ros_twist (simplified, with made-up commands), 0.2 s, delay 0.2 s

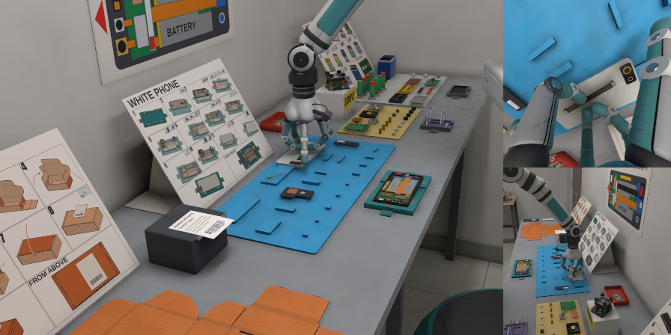R 620 -24 30, -1 0 -100, 97 -25 -1, 15, tips 0 -15 133, 113 -36 129, 9 12 132, -9 12 132, -113 -37 129. Base. Camera 519 1361 576, 16 -90 -39, -99 -15 -6

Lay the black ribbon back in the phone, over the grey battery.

twist: {linear: {x: 0.001, y: 0.000, z: -0.013}, angular: {x: 0.00, y: 0.00, z: 0.00}}
gripper: {position: 0.015}
thumb: {thumb_x: 0.000, thumb_y: 0.000, thumb_z: 0.000}
index: {index_x: 0.000, index_y: 0.000, index_z: 0.000}
middle: {middle_x: 0.000, middle_y: 0.000, middle_z: 0.000}
ring: {ring_x: 0.000, ring_y: 0.000, ring_z: 0.000}
little: {little_x: 0.000, little_y: 0.000, little_z: 0.000}
cmd_vel: {linear: {x: 0.000, y: 0.000}, angular: {z: 0.00}}
